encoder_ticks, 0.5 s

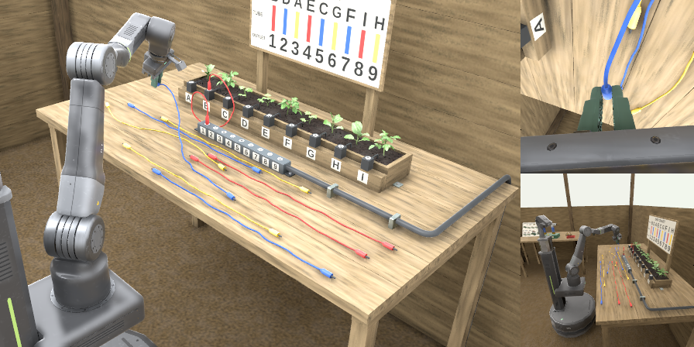R joints -35 35 48 15 74 105, 603 373 130, 18 44 -88, -92 -25 -31, 11. Torso joints 187. Base. Camera -504 -1163 866, 63 59 -50, 70 -71 4
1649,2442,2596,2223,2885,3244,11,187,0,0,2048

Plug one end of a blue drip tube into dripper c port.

1674,2481,2450,2000,2992,2871,0,187,0,0,2048
